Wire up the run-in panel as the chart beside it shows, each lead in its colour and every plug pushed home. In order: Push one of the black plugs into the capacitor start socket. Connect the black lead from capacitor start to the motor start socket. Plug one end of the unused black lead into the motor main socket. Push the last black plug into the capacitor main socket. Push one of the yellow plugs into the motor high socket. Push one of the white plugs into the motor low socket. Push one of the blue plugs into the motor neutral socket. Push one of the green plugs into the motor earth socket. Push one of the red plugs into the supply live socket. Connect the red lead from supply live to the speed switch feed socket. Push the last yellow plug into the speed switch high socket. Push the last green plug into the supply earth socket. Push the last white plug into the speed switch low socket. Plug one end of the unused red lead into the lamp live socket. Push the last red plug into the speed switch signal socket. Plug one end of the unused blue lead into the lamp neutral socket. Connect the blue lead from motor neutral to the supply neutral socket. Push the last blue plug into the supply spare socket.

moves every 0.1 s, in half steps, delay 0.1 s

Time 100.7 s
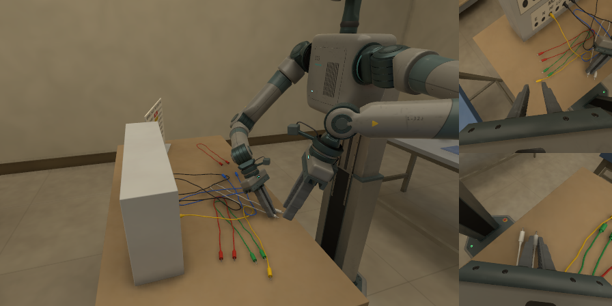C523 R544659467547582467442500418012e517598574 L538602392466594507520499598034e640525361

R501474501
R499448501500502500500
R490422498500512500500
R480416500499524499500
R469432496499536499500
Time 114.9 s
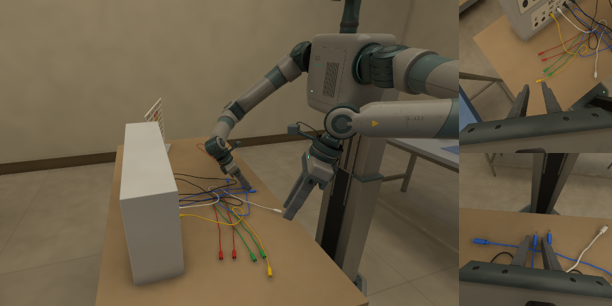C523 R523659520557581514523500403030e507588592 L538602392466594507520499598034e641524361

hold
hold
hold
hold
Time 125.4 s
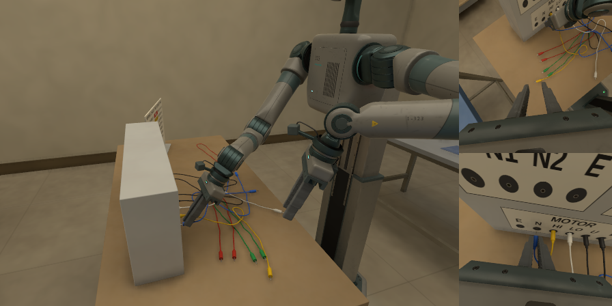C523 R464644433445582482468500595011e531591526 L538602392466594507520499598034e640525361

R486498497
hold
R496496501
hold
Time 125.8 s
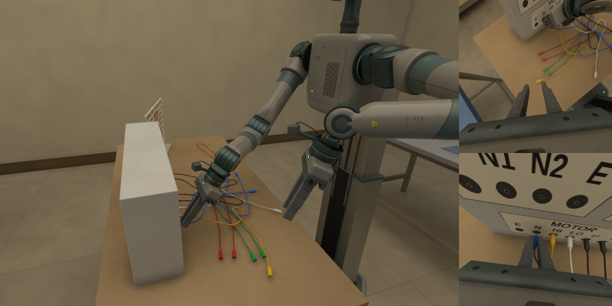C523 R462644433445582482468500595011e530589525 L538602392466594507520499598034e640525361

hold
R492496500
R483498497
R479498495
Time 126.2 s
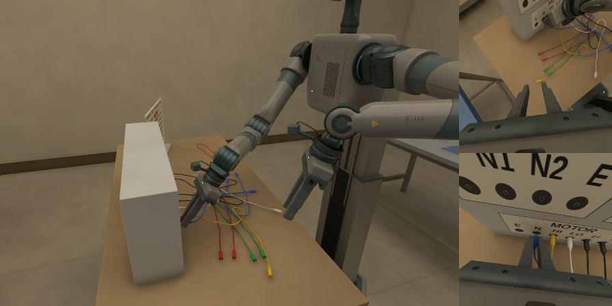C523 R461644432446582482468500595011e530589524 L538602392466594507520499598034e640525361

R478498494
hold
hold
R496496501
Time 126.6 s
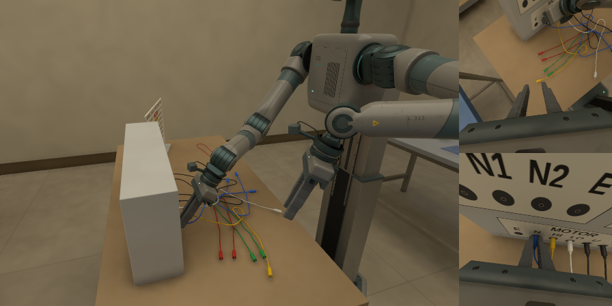C523 R459644432446582482468499595011e529586522 L538602392466594507520499598034e640525361

R503496503
R506496503
hold
hold
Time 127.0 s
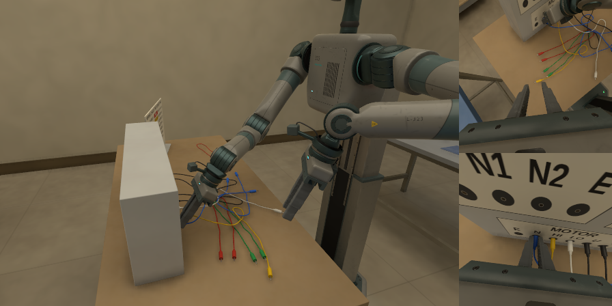C523 R459644432446582482468500595011e529587523 L538602392466594507520499598034e640525361

L503496503
hold
hold
R504496504500500500515
hold
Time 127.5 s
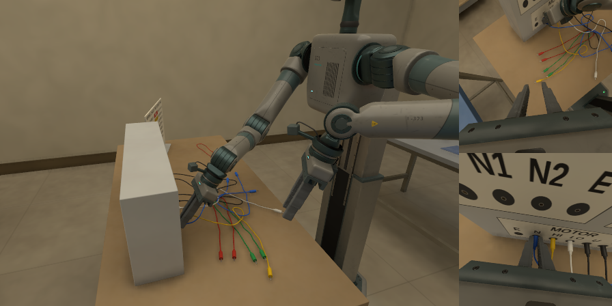C523 R459644432445582482468500595011e529588523 L538602392466594507520499598034e640525361

hold
hold
R511490506 L498500504499498501500
R528472512 L497502506499494501500
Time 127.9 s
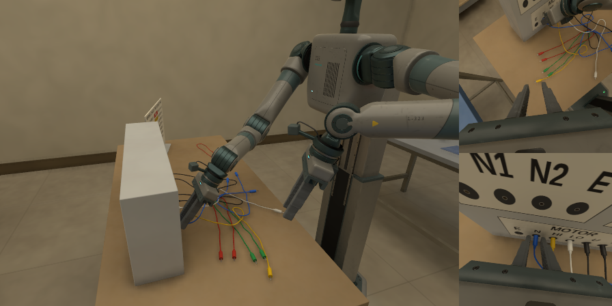C523 R460644432445582482468499595026e529588523 L538602392466594507520499598034e640525361

R556454521497500500500e508528528 L497504508499492501500
R585444532e516542537 L497504508499488501500
R604440545e523548544 L494510511500480503500
R610440558501498499500e526550547 L488516514498470504500
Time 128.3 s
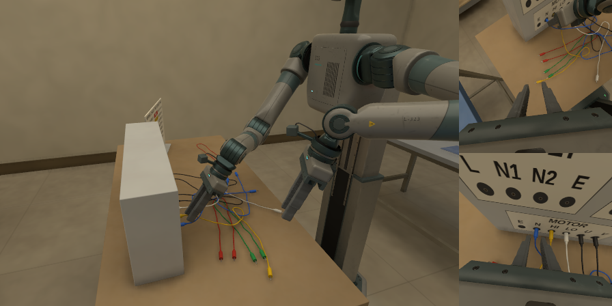C523 R469637435445581481468501595026e531592528 L537603393465594505515500599034e640525361

R593444580503496497500e517548561 L485522517500460506500
R565450603502492496500e502544578 L483528519500456506500
R535458624503490494508e489538596 L481528521500452506500
R511466636504488493500e478530607 L480528522498452507500
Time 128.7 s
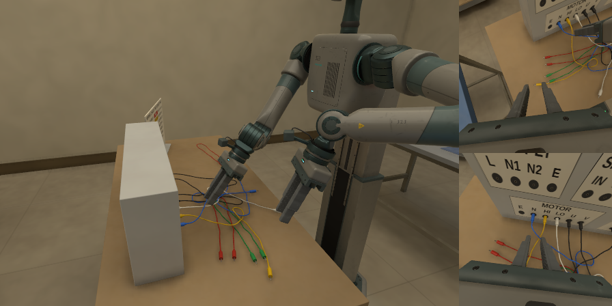C523 R483628447447582479465501594028e534601538 L535607395463593497493500600034e636528361

R499472641504488493500e473522611 L480528522497450506500e443530501
R492474643504488493500e472516615 L481528521497450506500
R489474643504488493500 L483528519497450506500
R488474644504486493500 L483528519497452506500
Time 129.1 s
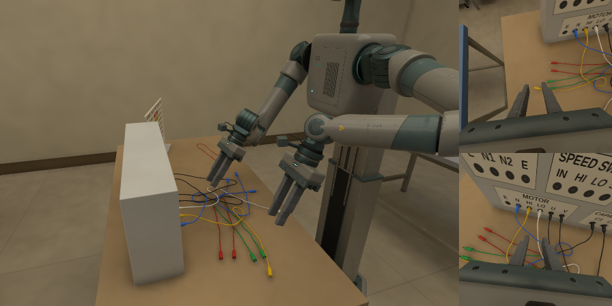C523 R483623470451584477458501591034e530606557 L531612398462591486466501594034e627533361

R488472644504486493500 L484530521497452506500
R488472644504486493500 L484530521496450507500
R488474644504486493500 L484528521496450507500
R487474643506486494500 L485530519494450506500
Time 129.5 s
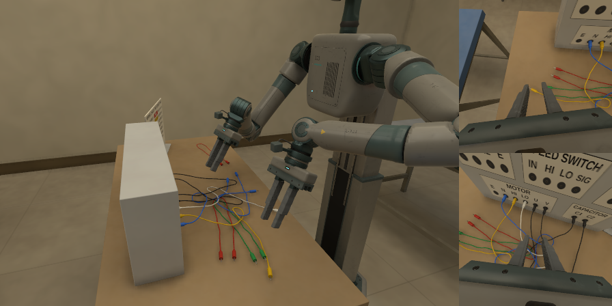C523 R481619492457587475451501587034e527607577 L529617401465590474441500581034e616540363

R487472643506486494500e484476628 L485528519496452504500
R488472644504486493500e487470631 L485530519496452504500
R488472644504486493500e481452645 L487528521494450506500e420550535
R488472644504486493500e481436657 L487528521493450504500
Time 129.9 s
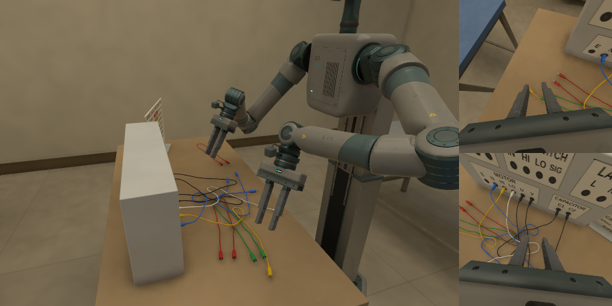C523 R479615515462589474444501583034e525604598 L526623403471588463421500562034e604549367

R488472644506486494500e490430655 L488528522493450504500
R488472644506486494500e506430649 L488528522494452503500
R489472643504486493500 L488530522493452501500
R489472640504486493500 L490528521493452501500
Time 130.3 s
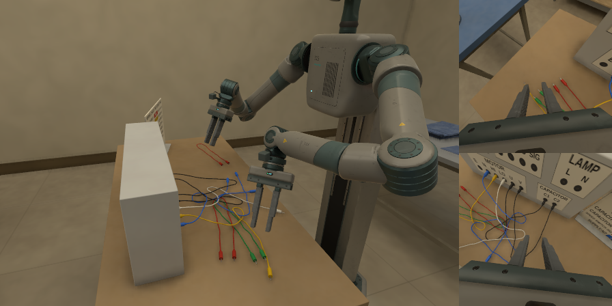C523 R477611538467590473438500578034e524594623 L524628407481587453407500537034e592558373

R489472640506486494500 L491530522493450501500
R489474640506486494500 L491530522493450501500e438544554
R489472640504486496500 L491530522493450501500e434526549
R489472640504486496500 L491530522493452501500e437520549
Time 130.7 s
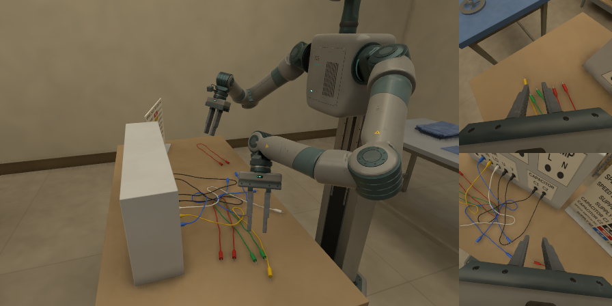C523 R474607564473592473431500572034e531578650 L521634411497584446400501506034e579567384

R491474630504488496500 L490530521494452500500e444524551
R493478609504490496500 L491534520494452500500e449530554
R495482579503492497500 L496540510494460500500e464528543
R497486552 L502548493497472500500e482524528
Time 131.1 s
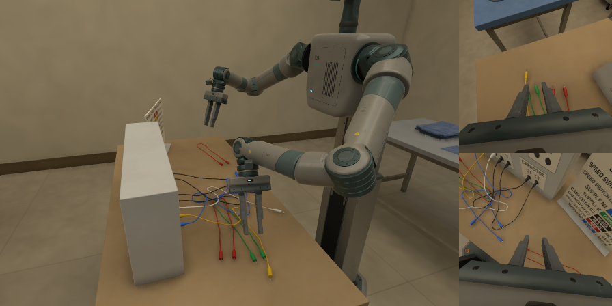C523 R473604582476593473427501568034e538566663 L520638414510583445402501483034e573570390

R499490534503498500500 L505544485497484500500e498516513
R501492524503498500500 L506530486
R501494518
hold
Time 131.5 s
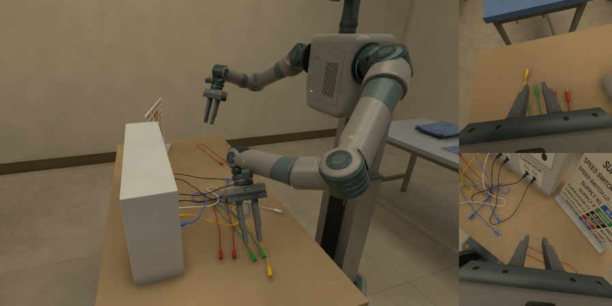C523 R472602588477594474425500567034e541560668 L520645412516582445404501473034e571573393

R503498506
hold
hold
hold
hold
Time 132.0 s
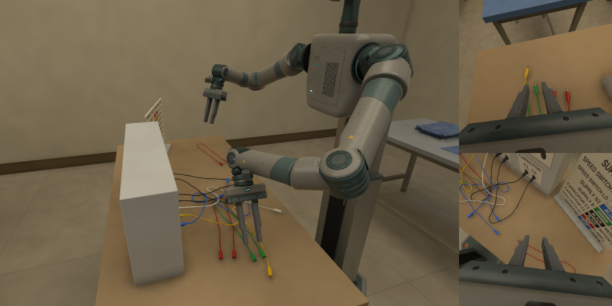C523 R472602589477594474425500566034e542559669 L520645412516582445404501473034e571573394

hold
R504498499 L503498497
R506498497 L503498494
hold
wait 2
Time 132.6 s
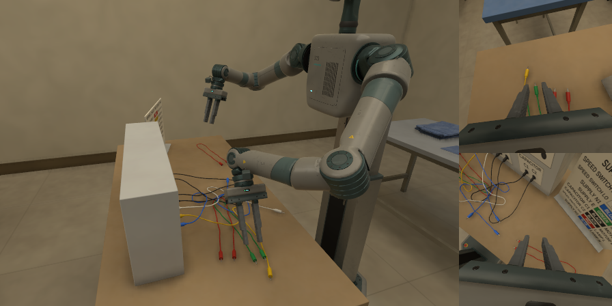C523 R472602589477594474425500566034e542559669 L520645412516582445404501473034e571573393

hold
L503520497501498501493
L504540496501496501500
L506560494
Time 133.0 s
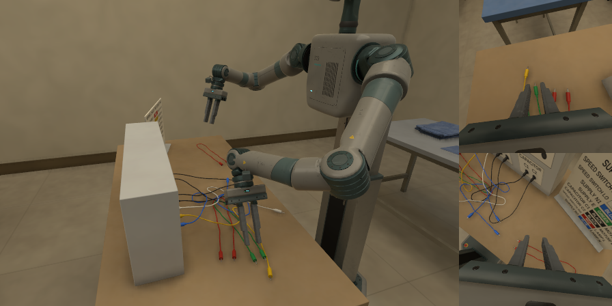C523 R472602589477594474425500566034e542559669 L520647411516582445404500472027e571573393

L507566493500496500500
L506558494
L504546499499498501492
L504528502
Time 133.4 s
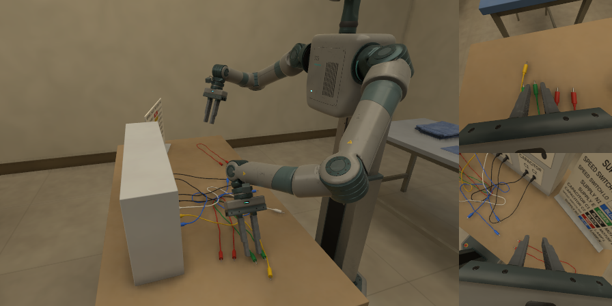C523 R472602589477594474425500566034e542559669 L521657410518582445405501470019e572578396

hold
L506504500501500501500
hold
L504502499503500500482
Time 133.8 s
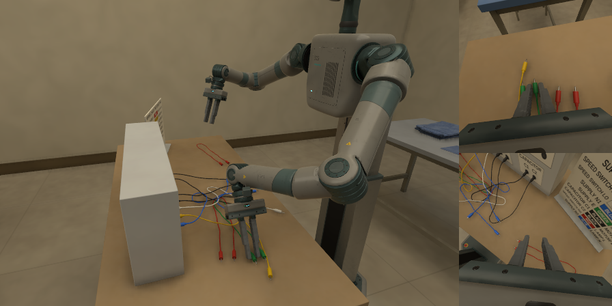C523 R473602589477594474425500566034e542559669 L521659411517582445405500470018e573579397

hold
hold
L503502497500500500500
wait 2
L503474497e495484491
L501446499500502500500e493472481
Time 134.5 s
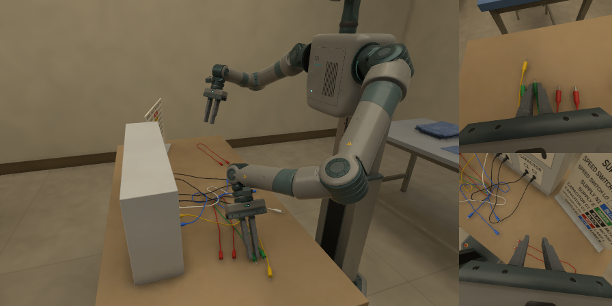C523 R473602589477594474425500566034e542559669 L521659411517582445405500470011e573579397

L496420501500512500500e492462474
L488414508500524500500e491460476
L484430512500536500500e491462479
L478454515500544500500
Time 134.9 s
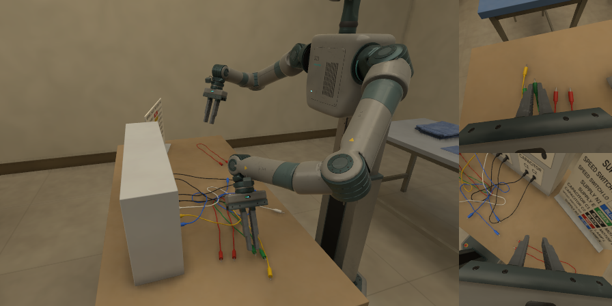C523 R472602588477594474425500566034e542559669 L520649411514582445403500476011e572574393

L474472516500548500500
L473482518500550500500
L473484518500550500500
L474484519500550500500
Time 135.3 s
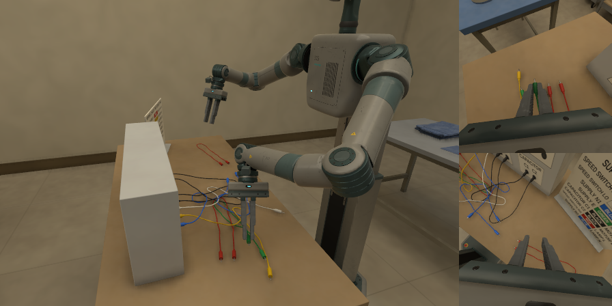C523 R472602589477594474425500566034e542559669 L516643414499582443400500501011e572570391

L474484519500550500500e499474484
L474484522500550500500e500472483
L473484521500550500500e502470482
L474484522500550500500e506474480
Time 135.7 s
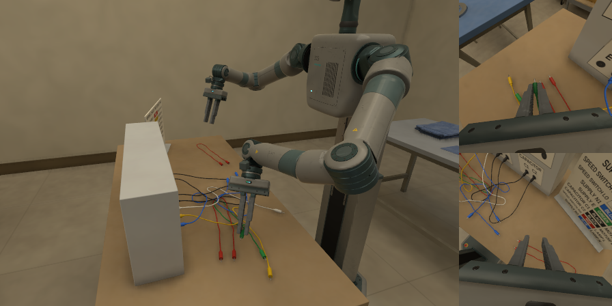C523 R472602589477594474425500566034e542559669 L510640418481582446405500533011e572565387

L474484522501550501500e508472479
L475484523501550501500e509472478
L475484523501550501500e510468476
L477482522500550500500
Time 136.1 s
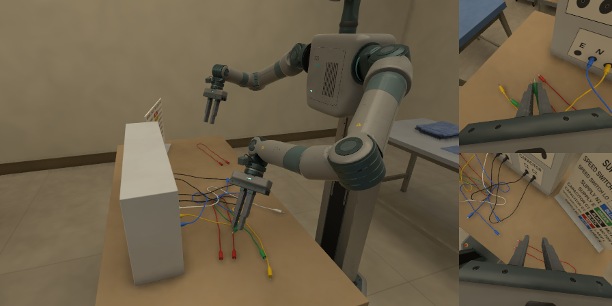C523 R472602589477594474425500566034e542559669 L506638421468582452416500555011e573561385

L478484524500550500500
L477484525500552500500
L477484525500552500500
L474484525501550501500
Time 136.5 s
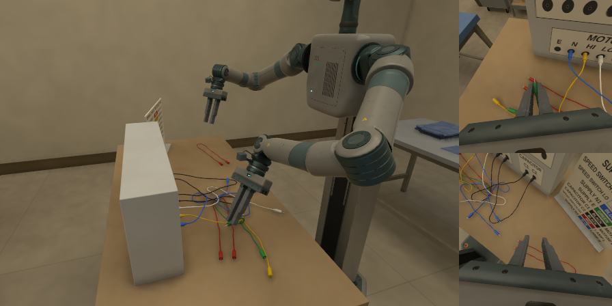C523 R472602589477594474425500566034e542559669 L502636425456582463435500576011e575557381

L460492519501550501500
L442504511503546500500e497472491
L419524497500536500500e477480505
L401536481500522500500e463492519
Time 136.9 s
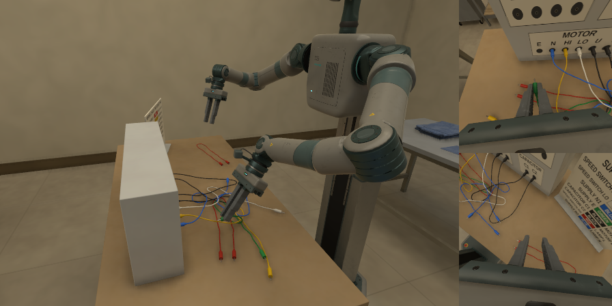C523 R473602588477594474425500566034e542559669 L496635428448582477459500591011e577552378

L396546472e455504529
L398542468e452510534
L412530471e457510533
L428516474501500501500e464504526
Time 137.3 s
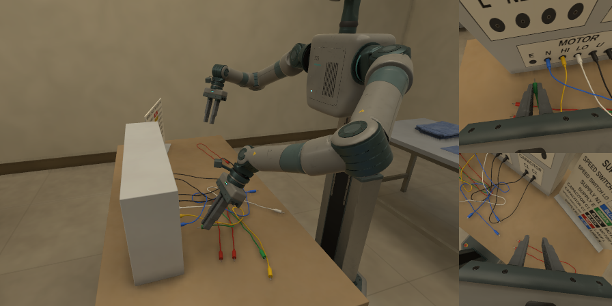C523 R472602588477594474425500566034e542559669 L479642425446582482468500595011e570552382

L457504483
L479500490
hold
hold
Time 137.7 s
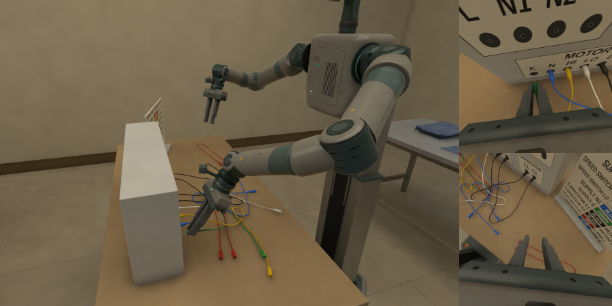C523 R472602588477594474425500566034e542559669 L470644422446582482468500595011e566552385

L501498499
hold
L499498499
L494498497
L489498494
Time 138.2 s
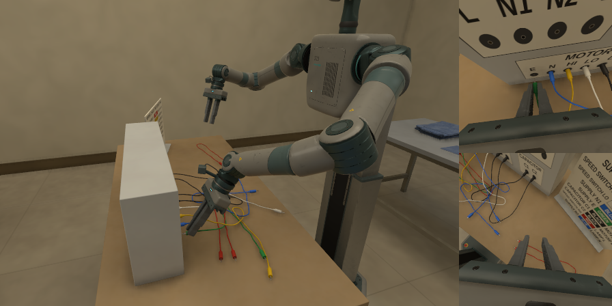C523 R472602589477594474425500566034e542559669 L469644422446582482468499595011e566552385

L486498494
L485496493
L486496494
L489498494
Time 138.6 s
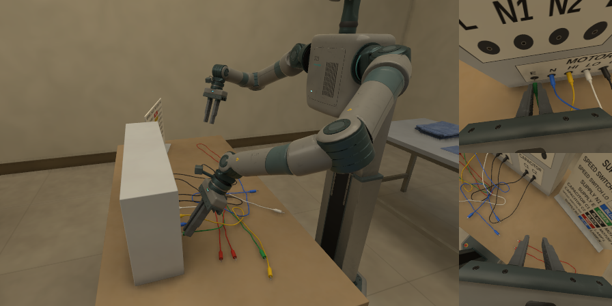C523 R472602589477594474425500566034e542559669 L466644421446582482468499595011e565552386

L494498497499500501500
hold
hold
hold
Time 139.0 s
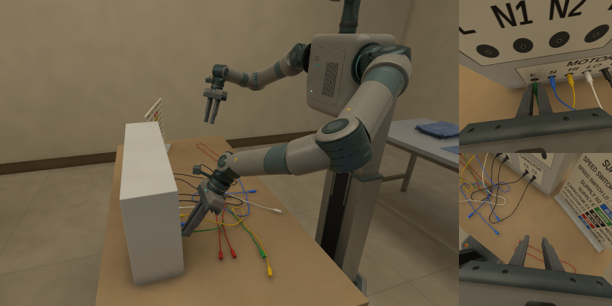C523 R473602589477594474425500566034e542559669 L466644420446582482468500595011e564552387

L490498496
L483498494
L478498491
L478498491
hold
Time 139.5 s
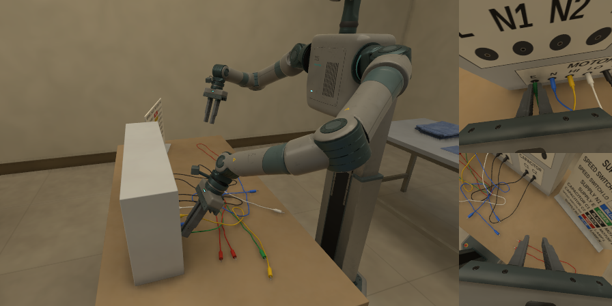C523 R473602589477594474425500566034e542559669 L464644420446582482468500595011e563552387

hold
L494496497
L500496497
L501496499
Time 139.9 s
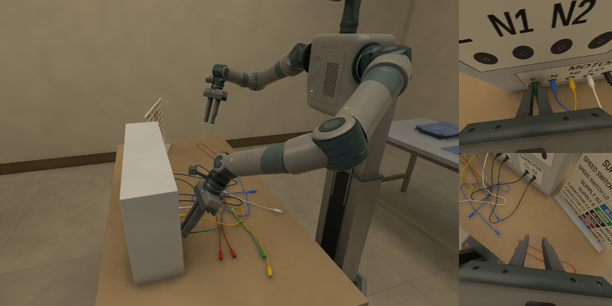C523 R473602589477594474425500566034e542559669 L463644420447583482468500595011e562552388

hold
hold
hold
L503498500500500500500
hold
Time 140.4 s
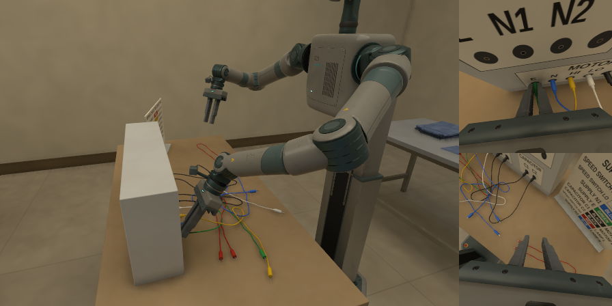C523 R472602589477594474425500566034e542559669 L463644420446582482468500595011e563552388

hold
hold
L503498500500500500515
hold
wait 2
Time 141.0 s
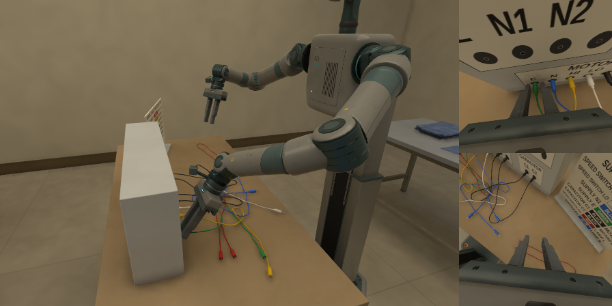C523 R472602589477594474425500566034e542559669 L463644420446582482468500595026e563552388

L508492500
L525474506501500501500
L549458514
L580446523
L601442531500498500500e548482460
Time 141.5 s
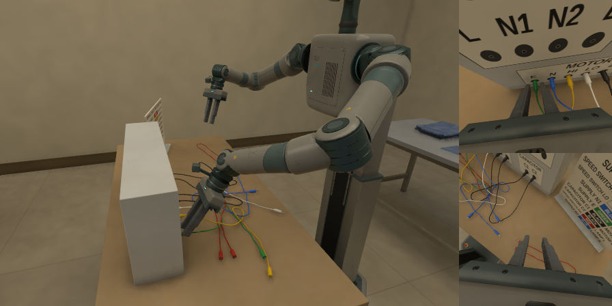C523 R472602589477594474425500566034e542559669 L466641421446582482468500595026e565551385

L617442533500492500500e543480464
L610450528500484500500
L586470515500472500500
L554488501500460500508
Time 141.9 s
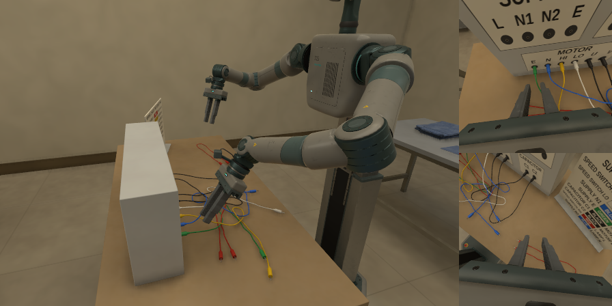C523 R473602588477594474425500566034e542559669 L483632426446582480465500594026e572548379

L530502491500454500500
L514508486500452500500
L510512485499452499500e464526534
L509512483499450499500e462524536
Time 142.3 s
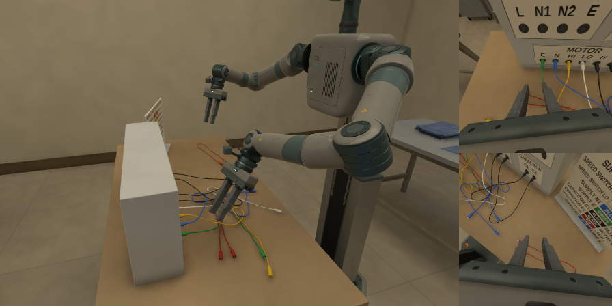C523 R472602588477594474425500566034e542559669 L490631425453582467441499581034e570553383

L509512483500450500500e464524537
L509512483499450501500
L510512485499452501500
L510512485499452501500
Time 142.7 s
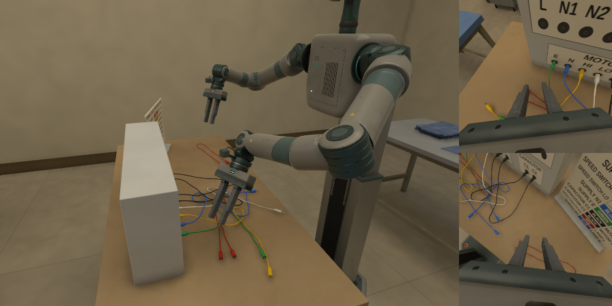C523 R472602589477594474425500566034e542559669 L491633423463582456423500564034e566556387

L510512485500452500500
L510512485500452500500
L510512485500452500500e471520536
L510512488500452500500
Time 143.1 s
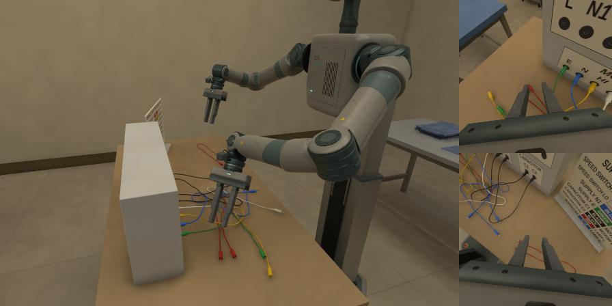C523 R472602589477594474425500566034e542559669 L492635420476582448409500541034e562561393

L510512488500452500500
L510514488500452500500
L512518483499452499500
L512524480499456501500
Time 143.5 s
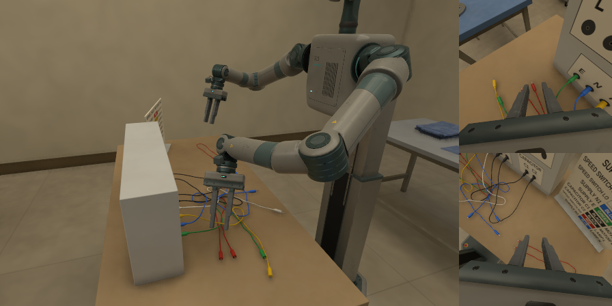C523 R472602589477594474425500566034e542559669 L493638418491582443401500515034e558564398

L511536473499470501500
L508538473499482501500
L505528479
L503514489
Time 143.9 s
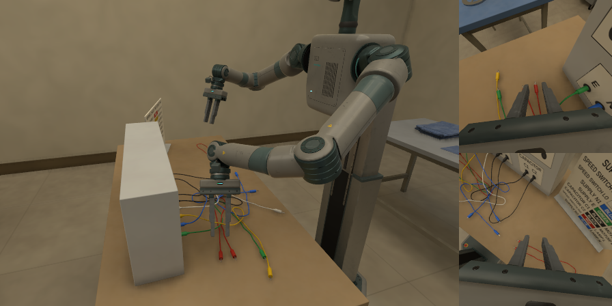C523 R472602589477594474425500566034e542559669 L494643415503582442400500495034e557568402

hold
hold
hold
L503518497500500500494e496502507
